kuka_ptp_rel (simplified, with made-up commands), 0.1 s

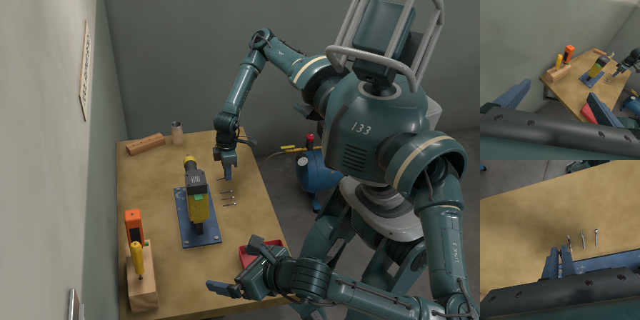R joints 77 94 -114 126 -113 60 -127, 256 -398 59, -1 0 -100, 26 96 0, 7. L joints 48 55 -31 102 105 -65 -36, 517 188 337, 35 -80 -50, -92 -40 1, 110. Torso joints 416. Base. Camera 808 826 1147, -35 -71 -61, -89 45 -1

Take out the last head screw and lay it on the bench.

R: PTP_REL {A1 -1.36, A2 -1.29, A3 -1.06, A4 -1.44, A5 -1.33, A6 -2.26, A7 0.92}
R: GRIP(0.0)
